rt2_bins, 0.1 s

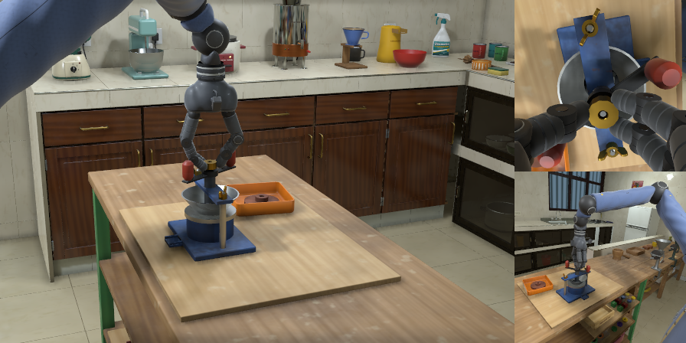R 715 -47 199, 1 2 -100, -96 28 0, 18, tips 0 -21 176, 15 20 178, -15 20 178. Base. Camera 207 -1338 616, 41 86 -30, 90 -43 2

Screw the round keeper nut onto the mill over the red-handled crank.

0 128 128 128 127 128 90 250 128 128 128 128 128 128 128 128 128 128 128 128
